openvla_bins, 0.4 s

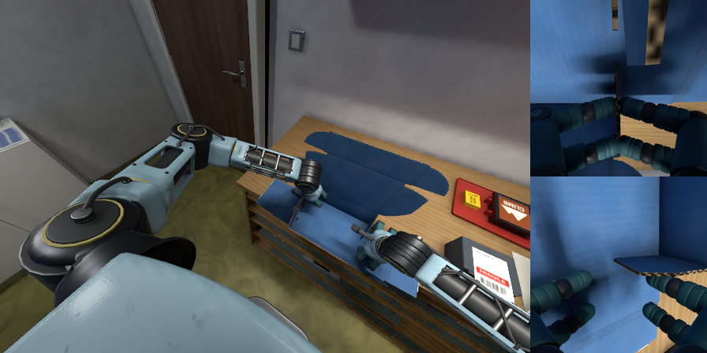R 341 217 573, 23 26 94, 58 -81 8, 48, tips 19 -32 116, 19 33 116, -19 32 116, -19 -32 116. L 165 75 673, 23 35 91, -82 -44 38, 0, tips 19 6 109, 19 -7 109, -19 -5 103, -19 6 102. Base. Camera 1424, 0 -65 -76

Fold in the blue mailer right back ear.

117 98 154 133 134 124 108 128 128 128 128 128 128 128 128 128 128 128 128 128 128 128 128 128 128 0 128 128 128 128 128 128 128 128 128 128 128 128 128 128 128
